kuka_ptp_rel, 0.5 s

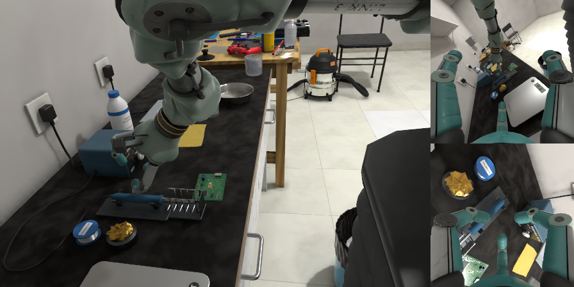R joints 103 -24 136 108 129 61 110, 604 -292 822, 66 -3 -75, 34 -88 33, 46, tips 0 -31 132, 27 16 133, -27 15 133. L joints 42 6 7 79 -138 142 151, 511 68 979, -20 -98 -7, -97 21 -9, 142, tips 0 82 147, 71 -41 147, -71 -41 147. Torso joints 310. Camera 294 189 1197, 22 -83 -51, -98 -20 -9

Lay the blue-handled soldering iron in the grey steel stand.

R: PTP_REL {A1 6.32, A2 1.46, A3 4.10, A4 6.16, A5 -0.16, A6 -0.04, A7 -5.78}
L: PTP_REL {A1 0.09, A2 0.01, A3 -0.03, A4 -0.17, A5 -0.01, A6 -0.01, A7 -0.04}
